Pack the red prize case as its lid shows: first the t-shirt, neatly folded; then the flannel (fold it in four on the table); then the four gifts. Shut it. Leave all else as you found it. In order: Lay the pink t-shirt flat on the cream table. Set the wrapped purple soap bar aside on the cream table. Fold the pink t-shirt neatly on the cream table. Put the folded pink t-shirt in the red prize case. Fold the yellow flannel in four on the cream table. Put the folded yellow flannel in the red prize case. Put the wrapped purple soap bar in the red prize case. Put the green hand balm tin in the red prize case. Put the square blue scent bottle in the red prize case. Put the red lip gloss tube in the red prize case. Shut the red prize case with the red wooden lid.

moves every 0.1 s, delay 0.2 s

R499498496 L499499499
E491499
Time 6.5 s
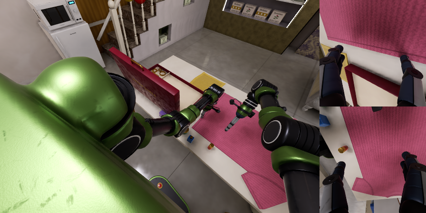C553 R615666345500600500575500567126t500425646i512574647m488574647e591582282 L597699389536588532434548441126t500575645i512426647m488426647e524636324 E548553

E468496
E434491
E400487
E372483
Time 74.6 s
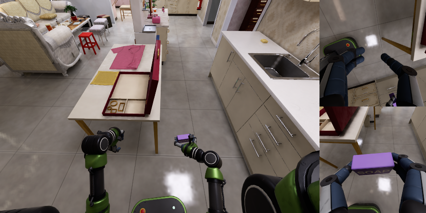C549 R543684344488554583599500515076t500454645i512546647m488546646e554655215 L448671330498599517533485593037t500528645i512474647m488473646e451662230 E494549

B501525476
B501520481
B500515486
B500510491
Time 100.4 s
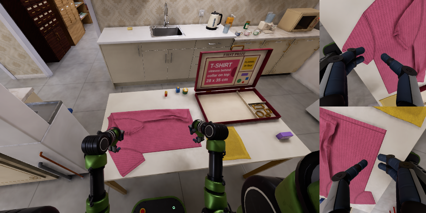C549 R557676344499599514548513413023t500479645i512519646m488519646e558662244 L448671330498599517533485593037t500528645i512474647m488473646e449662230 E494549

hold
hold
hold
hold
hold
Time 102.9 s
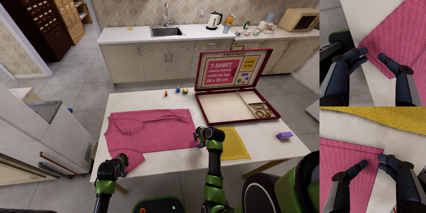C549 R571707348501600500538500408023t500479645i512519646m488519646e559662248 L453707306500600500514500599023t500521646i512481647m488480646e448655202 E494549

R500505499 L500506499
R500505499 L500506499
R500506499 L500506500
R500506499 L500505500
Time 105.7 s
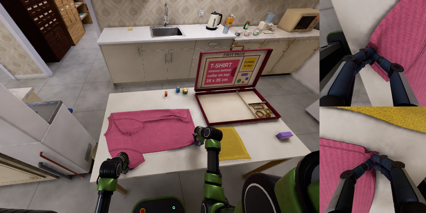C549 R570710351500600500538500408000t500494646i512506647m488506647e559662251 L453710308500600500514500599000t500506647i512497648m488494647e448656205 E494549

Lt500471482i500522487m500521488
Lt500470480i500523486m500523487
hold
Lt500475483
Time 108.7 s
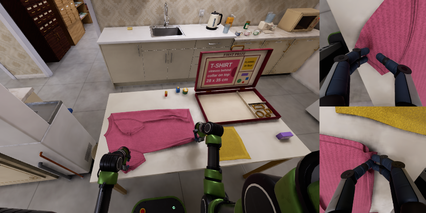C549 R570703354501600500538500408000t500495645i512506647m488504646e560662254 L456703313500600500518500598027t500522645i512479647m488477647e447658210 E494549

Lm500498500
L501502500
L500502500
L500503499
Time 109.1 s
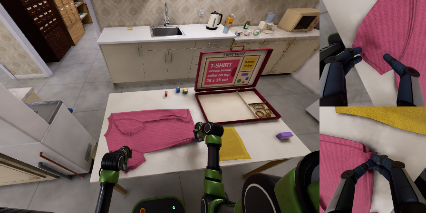C549 R570703354501600500538500408000t500495645i512506647m488504646e560662254 L457703314500600500520500598049t500534645i512468647m488467647e447658212 E494549

L500504499
L500504499
L500504499
L500504499
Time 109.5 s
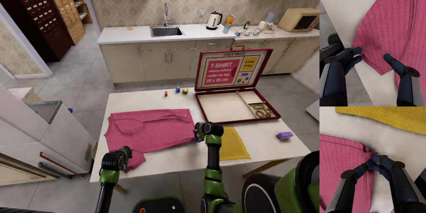C549 R570703354501600500538500408000t500495645i512506647m488504646e560662254 L457704314500600500520500598050t500534645i512467647m488467647e447658212 E494549

L500505499
L500506499
L500507499
L500507499
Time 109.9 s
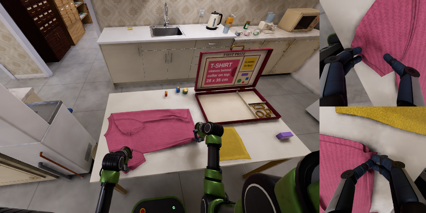C549 R570703354501600500538500408000t500495645i512506647m488504646e560662254 L457706314500600500520500598050t500534645i512467647m488467647e447658212 E494549

L500507499
L500507499
L500507499
L500507499
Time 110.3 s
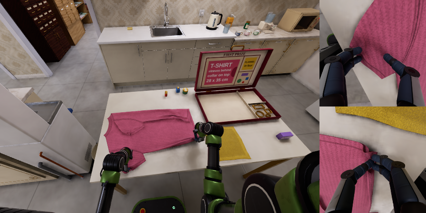C549 R570703354501600500538500408000t500495645i512506647m488504646e560662254 L457708314500600500520500598050t500534645i512467647m488467647e447658211 E494549

hold
hold
hold
hold
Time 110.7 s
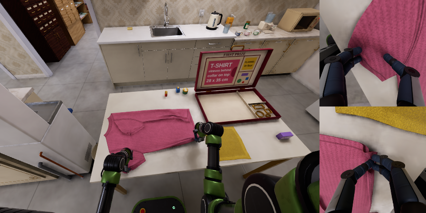C549 R570703354501600500538500408000t500495645i512506647m488504646e560662254 L457710314500600500520500598050t500534645i512467647m488467647e447658211 E494549

Lt500499500i500501500m500501500
L500502500t500495500i500505500m500505500
L500502502
L501502503t500495500i500505500m500505500
L501502503t500495500i500505500m500505500
L501501503t500495500i500505500m500505500
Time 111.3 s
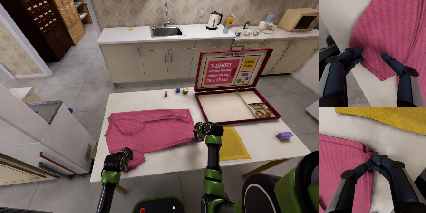C549 R570703354501600500538500408000t500495645i512506647m488504646e560662254 L457710315500600500520500598044t500531645i512470647m488470647e447658212 E494549

L501501503t500495500i500505500m500505500
L501502503t500495500i500505500m500505500
L501502503t500495500i500505500m500505500
Lt500495500i500505500m500505500
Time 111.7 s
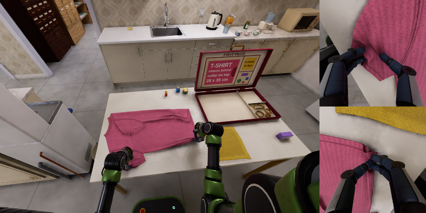C549 R570703354501600500538500408000t500495645i512506647m488504646e560662254 L457710316500600500520500598034t500525645i512475646m488475647e447658213 E494549

L500501502t500495500i500504500m500505500
L500501502t500495500i500504500m500505500
L500502503t500495500i500504500m500505500
L501502503t500495500i500504500m500505500
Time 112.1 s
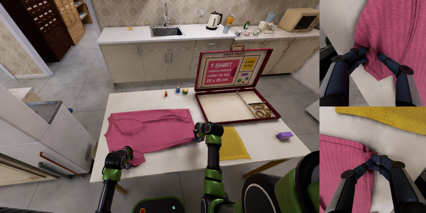C549 R570703354501600500538500408000t500495645i512506647m488504646e560662254 L458710317500600500520500598022t500520645i512480646m488480647e447659214 E494549

L501502503t500495500i500504500m500505500
L501501503t500495500i500504500m500505500
Lt500495500i500504500m500505500
L501502502t500495500i500504500m500505500
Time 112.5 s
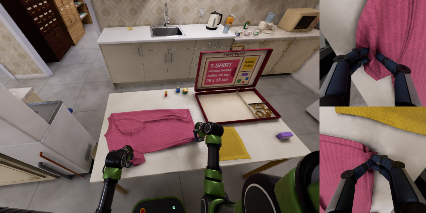C549 R570703354501600500538500408000t500495645i512506647m488504646e560662254 L458710319500600500520500598012t500514645i512484646m488485647e447659216 E494549

L501502502t500495500i500504500m500505500
Lt500495500i500504500m500505500
Lt500495500i500504500m500505500
Lt500495500i500504500m500505500
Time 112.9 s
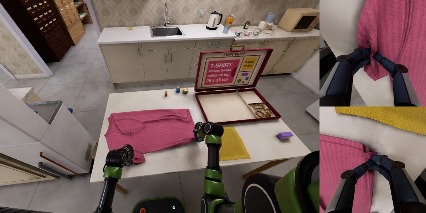C549 R570703354501600500538500408000t500495645i512506647m488504646e560662254 L458710320500600500520500598004t500510645i512488646m488490647e447659216 E494549

Lt500499500i500505500m500506500
Li500505500m500507500
Lt500500499i500506499m500505499
Li500507499m500502498
Li500507499
Lm500501499
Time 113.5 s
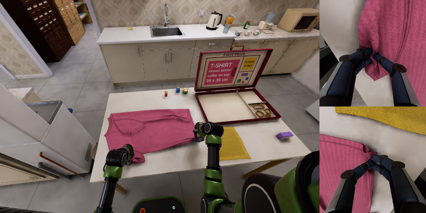C549 R570703354501600500538500408000t500495645i512506647m488504646e560662254 L458710320500600500520500598000t500510646i512492647m488494648e447660217 E494549

Lt500493497i500505497m500507497
Lt500482491i500513493m500515493
Lt500473484i500520488m500522488
Lt500472482i500522487m500523487
Li500522488
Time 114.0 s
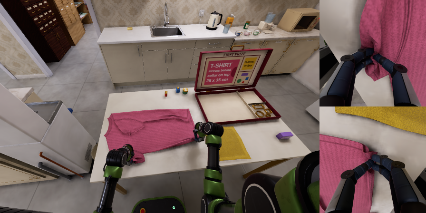C549 R570703354501600500538500408000t500495645i512506647m488504646e560662254 L458710320500600500520500598000t500509645i512495646m488495646e447660217 E494549

Lt500473483
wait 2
R500498500 L499492503500501500500
R500497501 L498483507
R500495502 L497475512
R500495502 L497472515500502500500
R500494503 L498472516
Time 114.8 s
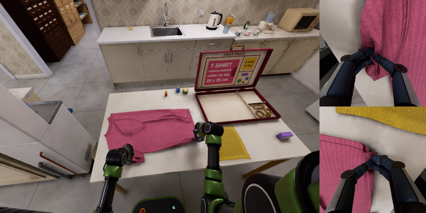C549 R570703354501600500538500408000t500495645i512506647m488504646e560662254 L458709321500600500521500598000t500508644i512495646m488495646e447660218 E494549

R500494503 L498472517500502500500
R500494504 L497472518
R499495504 L497473520500502500500
R499495504 L497473521
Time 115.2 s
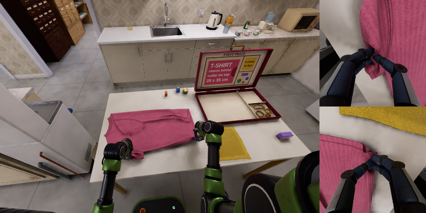C549 R570701355501600500538500408000t500495645i512506647m488504646e560662255 L457700325500600500523500597000t500508644i512495646m488495646e448661224 E494549

R499496505 L497474522500502500500
R500495506 L497473524
R500495506 L496473526
R500495507 L496473529500501500500
